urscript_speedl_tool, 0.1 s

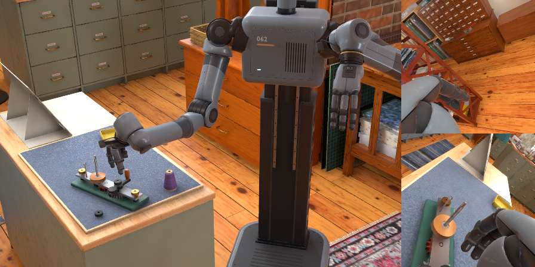R -311 959 1654, 0 100 0, -46 0 89, 38, tips 17 20 124, 26 74 125, 6 74 125, -13 40 67. L 352 651 1367, 1 100 0, 28 0 96, 96, tips 17 13 122, 29 -106 123, 6 -107 125, -18 -107 121. Base. Camera 1094, -1 45 89, 100 3 0

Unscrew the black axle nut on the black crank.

speedl(in_tool([0.012, -0.001, 0.084, -0.01, 0.06, 0.17]), a=5) # right
rq_move(156) # right
set_thumb([0.000, 0.000, 0.000]) # right
set_index([0.000, 0.000, 0.000]) # right
set_middle([0.000, 0.000, 0.000]) # right
set_ring([0.000, 0.000, 0.000]) # right
speedl(in_tool([0.000, 0.000, 0.000, 0.00, 0.00, 0.00]), a=5) # left
rq_move(0) # left
set_thumb([0.000, 0.000, 0.000]) # left
set_index([0.000, 0.000, 0.000]) # left
set_middle([0.000, 0.000, 0.000]) # left
set_ring([0.000, 0.000, 0.000]) # left
set_base([0.000, 0.000, 0.00])
